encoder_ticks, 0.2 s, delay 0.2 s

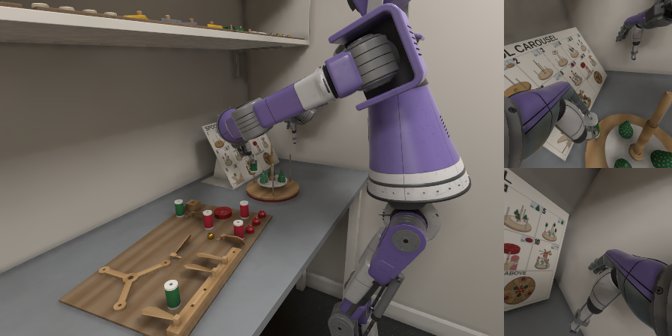R joints -63 132 30 108 25 -79 140, 490 -400 172, 27 -32 -91, 59 -69 42, 96, tips 15 -12 123, 21 106 124, 4 106 125, -13 107 122. L joints 76 13 -82 58 98 -44 -12, 521 -85 123, -29 -27 -92, -66 75 -1, 13, tips 15 -26 124, 15 -63 126, 7 -45 63, -10 -44 56. Torso joints 521. Base. Camera -135 899 501, 53 -78 -33, -84 -54 -4
1326,3551,2390,3275,2333,1148,3646,96,15,-12,123,21,106,124,4,106,125,-13,107,122,2914,2195,1119,2702,3166,1549,1912,13,15,-26,124,15,-63,126,7,-45,63,-10,-44,56,521,0,0,2048

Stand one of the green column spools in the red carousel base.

1327,3550,2390,3276,2333,1148,3646,96,15,-12,123,21,106,124,4,106,125,-13,107,122,2860,2140,1132,2575,3208,1571,1786,0,17,-41,120,17,-48,122,7,-45,63,-10,-44,56,520,0,0,2048
